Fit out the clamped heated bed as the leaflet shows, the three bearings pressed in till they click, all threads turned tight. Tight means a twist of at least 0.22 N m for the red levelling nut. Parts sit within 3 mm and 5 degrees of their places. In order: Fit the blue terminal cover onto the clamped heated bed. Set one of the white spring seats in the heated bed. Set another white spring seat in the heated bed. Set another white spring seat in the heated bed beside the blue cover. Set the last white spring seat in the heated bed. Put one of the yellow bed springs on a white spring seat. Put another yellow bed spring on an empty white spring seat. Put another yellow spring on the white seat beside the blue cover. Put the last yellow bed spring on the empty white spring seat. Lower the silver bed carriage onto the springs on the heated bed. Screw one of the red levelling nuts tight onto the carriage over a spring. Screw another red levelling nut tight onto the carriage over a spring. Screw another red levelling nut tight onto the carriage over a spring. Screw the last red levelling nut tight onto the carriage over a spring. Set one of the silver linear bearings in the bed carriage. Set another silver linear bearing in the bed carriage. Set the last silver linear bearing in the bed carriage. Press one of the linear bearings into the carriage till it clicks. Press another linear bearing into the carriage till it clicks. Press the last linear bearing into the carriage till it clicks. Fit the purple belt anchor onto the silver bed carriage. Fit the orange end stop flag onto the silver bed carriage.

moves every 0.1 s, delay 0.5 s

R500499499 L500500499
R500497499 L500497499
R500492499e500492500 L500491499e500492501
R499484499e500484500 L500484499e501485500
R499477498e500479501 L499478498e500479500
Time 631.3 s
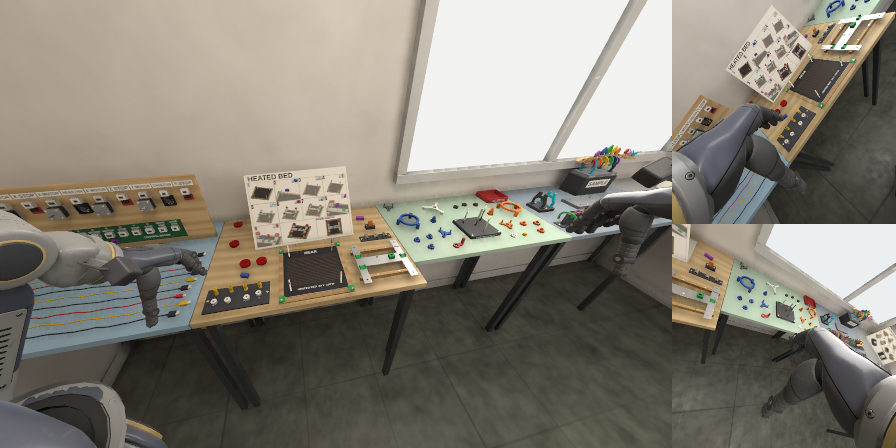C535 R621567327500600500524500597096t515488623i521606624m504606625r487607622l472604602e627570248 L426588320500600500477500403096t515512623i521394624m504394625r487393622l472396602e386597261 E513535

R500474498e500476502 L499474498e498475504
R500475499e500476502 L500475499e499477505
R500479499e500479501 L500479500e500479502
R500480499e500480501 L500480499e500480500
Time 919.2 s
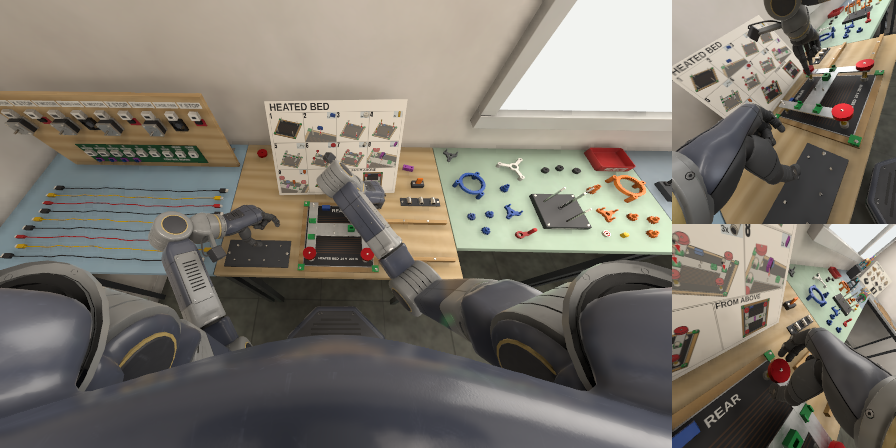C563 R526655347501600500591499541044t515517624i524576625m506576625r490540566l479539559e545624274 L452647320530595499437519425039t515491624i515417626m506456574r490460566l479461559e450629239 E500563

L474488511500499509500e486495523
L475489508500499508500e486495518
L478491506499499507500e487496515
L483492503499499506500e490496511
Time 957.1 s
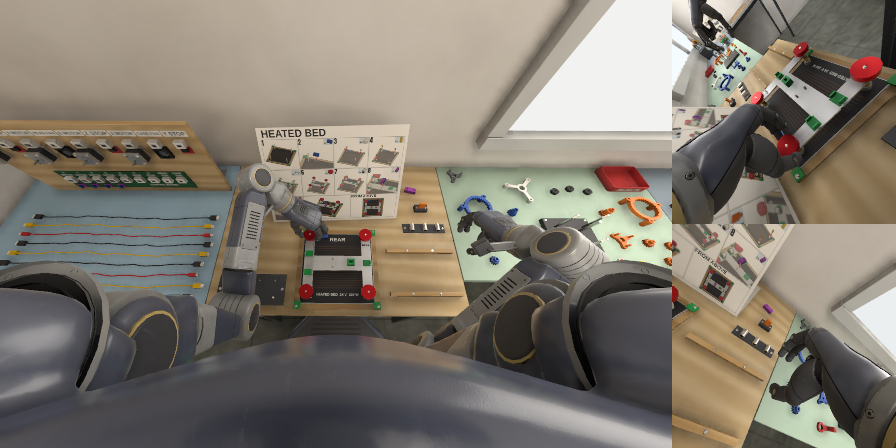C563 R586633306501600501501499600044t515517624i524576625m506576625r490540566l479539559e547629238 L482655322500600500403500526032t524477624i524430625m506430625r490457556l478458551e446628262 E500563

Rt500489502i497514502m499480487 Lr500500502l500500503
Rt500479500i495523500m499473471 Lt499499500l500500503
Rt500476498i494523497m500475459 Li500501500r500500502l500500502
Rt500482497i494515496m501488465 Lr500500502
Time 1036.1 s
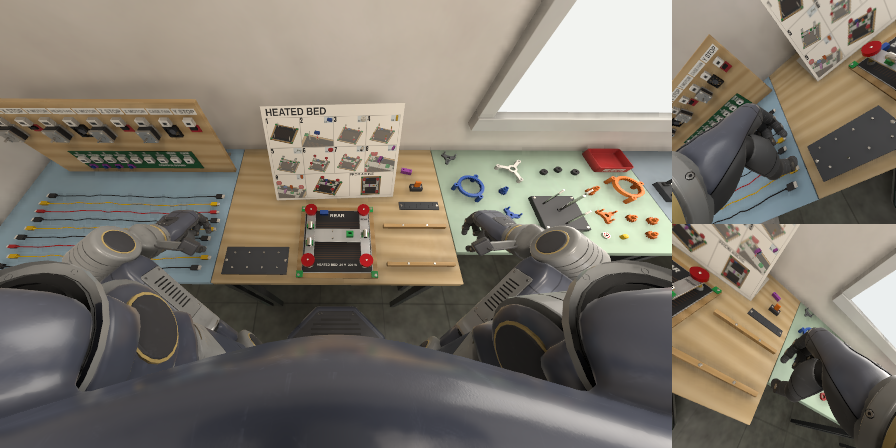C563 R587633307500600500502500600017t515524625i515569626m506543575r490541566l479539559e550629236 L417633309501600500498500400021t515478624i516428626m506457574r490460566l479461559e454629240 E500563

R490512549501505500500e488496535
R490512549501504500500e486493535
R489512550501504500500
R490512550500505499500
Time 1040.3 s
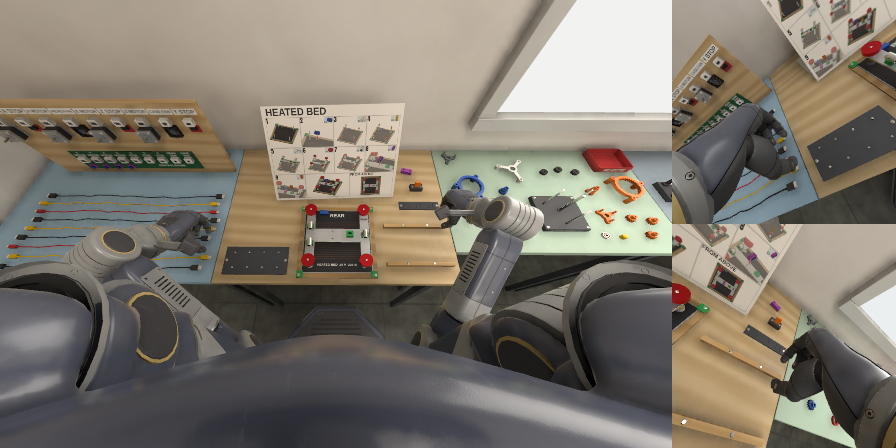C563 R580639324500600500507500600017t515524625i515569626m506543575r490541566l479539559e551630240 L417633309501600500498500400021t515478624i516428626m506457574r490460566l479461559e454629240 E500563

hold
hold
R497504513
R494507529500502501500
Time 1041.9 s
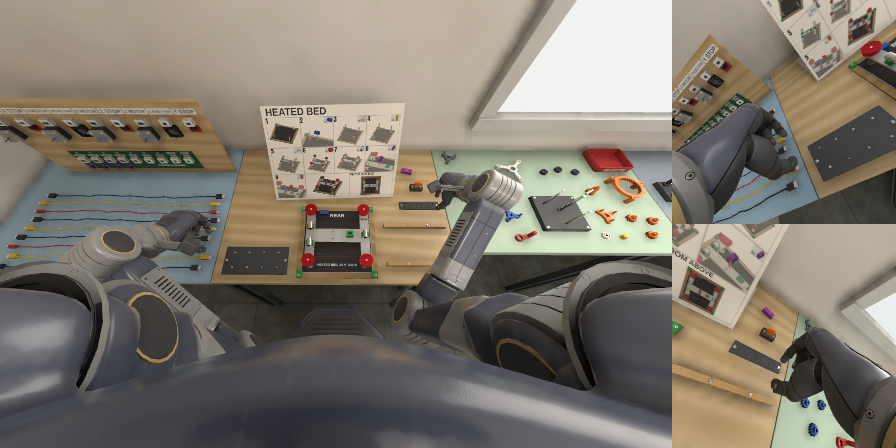C563 R579643346500600500513500599017t515524625i515569626m506543575r490541566l479539559e545628261 L417633309501600500498500400021t515478624i516428626m506457574r490460566l479461559e454629240 E500563

R491514547501505500500
R492514543501505500500
R495513528
R498512513
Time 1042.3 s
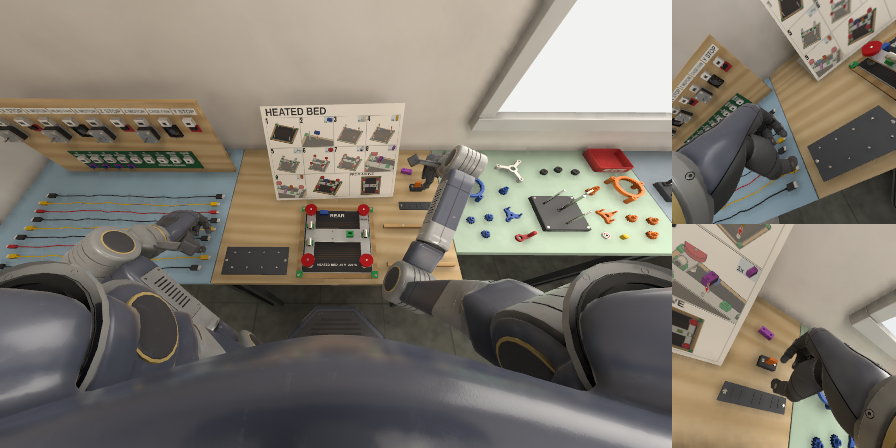C563 R575649368500600499519501598017t515524625i515569626m506543575r490541566l479539559e540622276 L417633309501600500498500400021t515478624i516428626m506457574r490460566l479461559e454629240 E500563

R500511503
R500508499
R501505498
R501502499
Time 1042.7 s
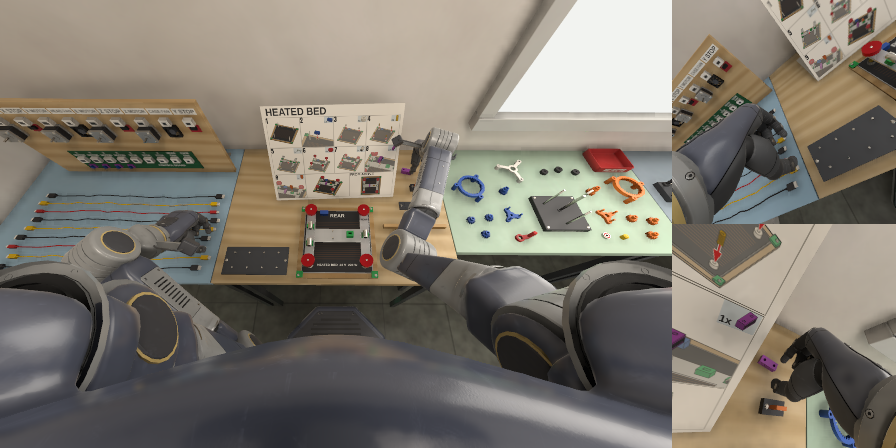C563 R571655389500600499526501596017t515524625i515569626m506543575r490541566l479539559e540613291 L417633309501600500498500400021t515478624i516428626m506457574r490460566l479461559e454629240 E500563

hold
hold
hold
hold
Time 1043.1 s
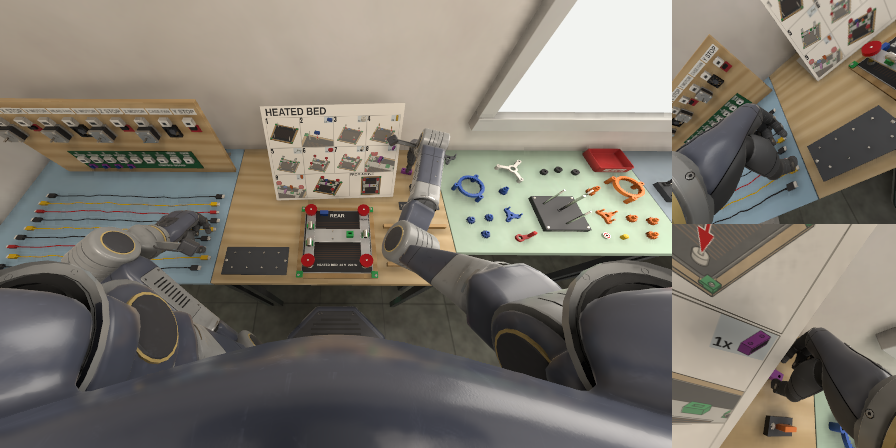C563 R570660392500600500527500596017t515524625i515569626m506543575r490541566l479539559e541612293 L417633309501600500498500400021t515478624i516428626m506457574r490460566l479461559e454629240 E500563

R500495485500499500500e494506490
R500490470500498500500
R500487459500497500500
R500485452500496500500
R500485450500495500500
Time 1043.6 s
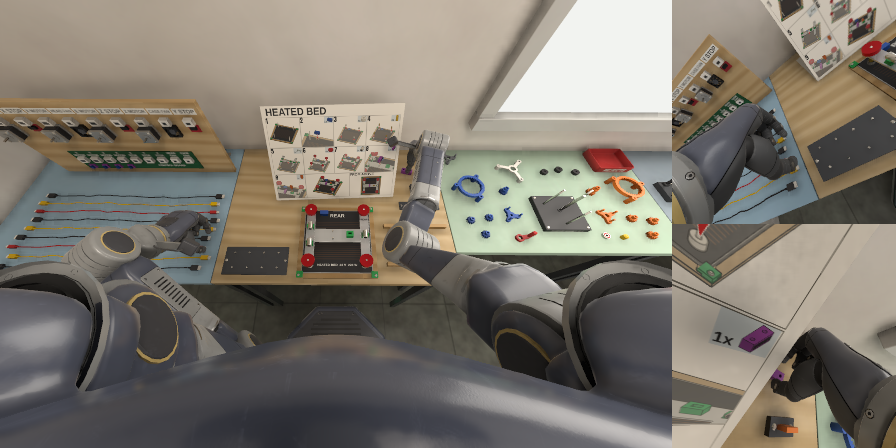C563 R570660392500600500527500596017t515524625i515569626m506543575r490541566l479539559e541612293 L417633309501600500498500400021t515478624i516428626m506457574r490460566l479461559e454629240 E500563

R501485450499495500500
R502485450499496500500
R504485450499496501500
R507485450499496501500
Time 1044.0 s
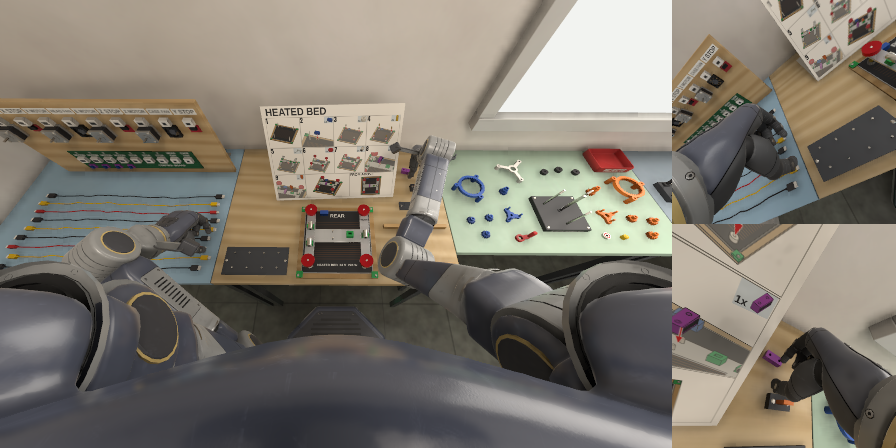C563 R570657382500600500525500597017t515524625i515569626m506543575r490541566l479539559e539618284 L417633308501600500498500400021t515478624i516428626m506457574r490460566l479461559e454629239 E500563

R510485451499496500500
R513485451500495500500
R515485452500495501500
R517485453499496501500
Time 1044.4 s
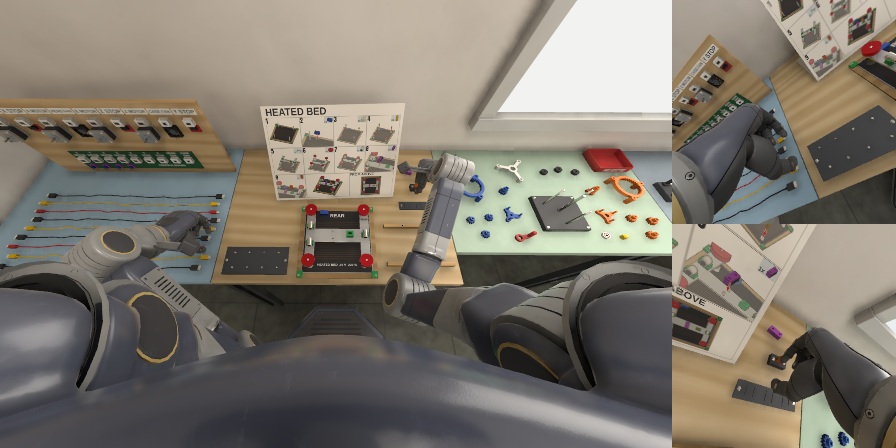C563 R570650360501600501518499598017t515524625i515569626m506543575r490541566l479539559e541626266 L417633309501600500498500400021t515478624i516428626m506457574r490460566l479461559e454629240 E500563

R519485453499496500500
R520486453499496500500
R519486455499496501500
R515488462499496501500
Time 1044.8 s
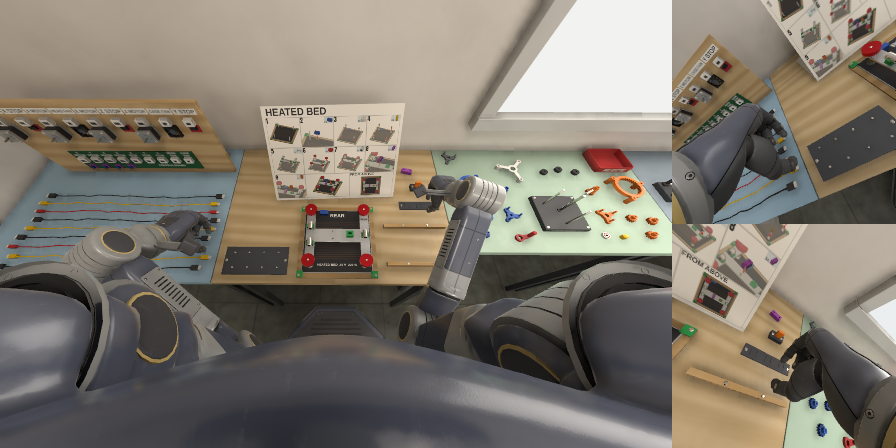C563 R574643339501600501512499599017t515524625i515569626m506543575r490541566l479539559e548630250 L417633309501600500498500400021t515478624i516428626m506457574r490460566l479461559e454629240 E500563

R511492472e501499491
R506496485500499500500e502499494
Re500500499
hold
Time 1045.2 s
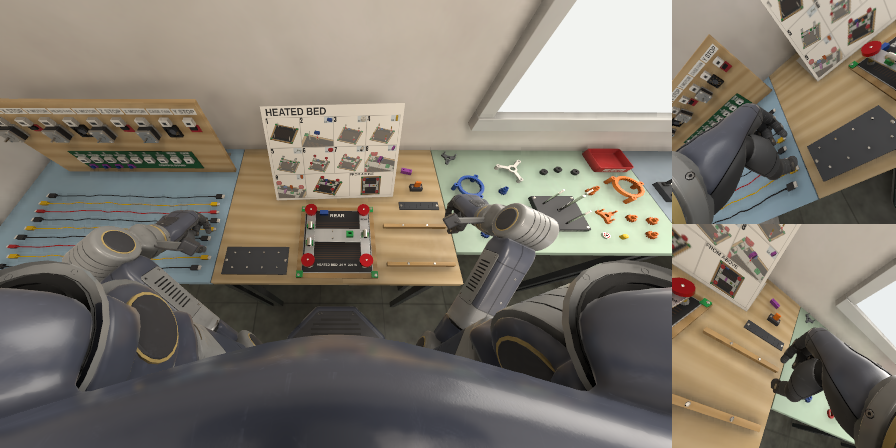C563 R582637319501600501505499600017t515524625i515569626m506543575r490541566l479539559e552629237 L417633309501600500498500400021t515478624i516428626m506457574r490460566l479461559e454629240 E500563

hold
R498503513500501501500
R495507528500503503500
R492510541500504504500
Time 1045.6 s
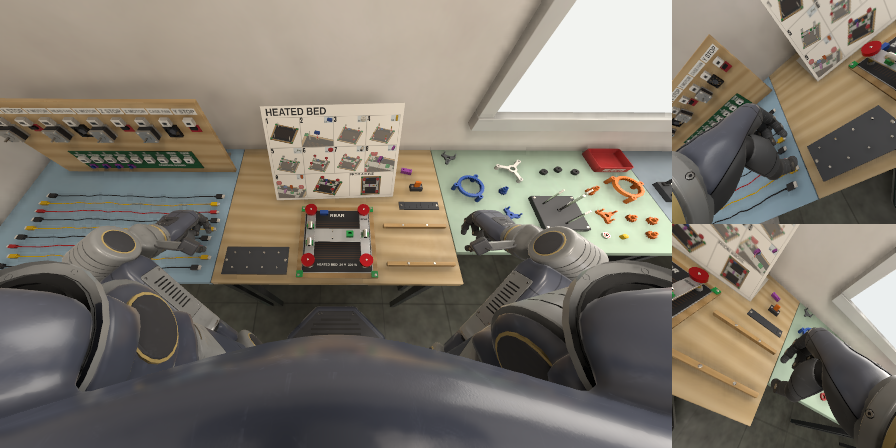C563 R587633307500600501501499600017t515524625i515569626m506543575r490541566l479539559e552629233 L417633309501600500498500400021t515478624i516428626m506457574r490460566l479461559e454629240 E500563

R491512547501504504500
R490512549501504504500
R490512549501505503500
R490512549501505503500
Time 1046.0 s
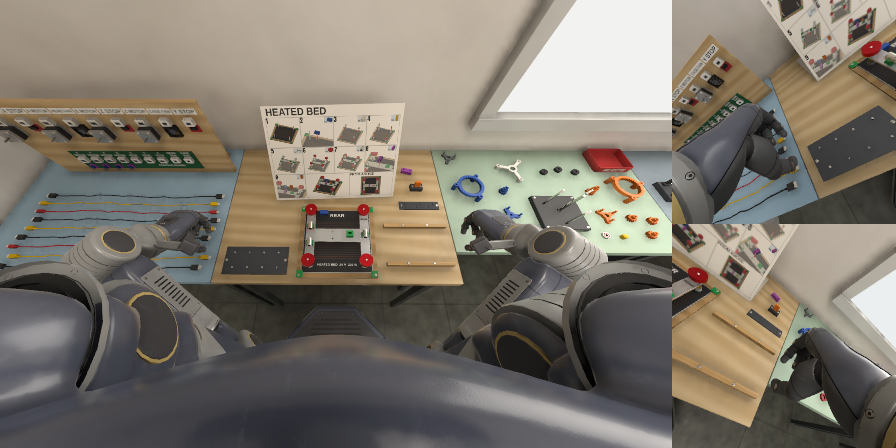C563 R586634309500600501502499600017t515524625i515569626m506543575r490541566l479539559e552629236 L417633309501600500498500400021t515478624i516428626m506457574r490460566l479461559e454629240 E500563

R491512549501504504500
R492512549502505504500
R491513549502505504500e489488533
R491513549501505504500
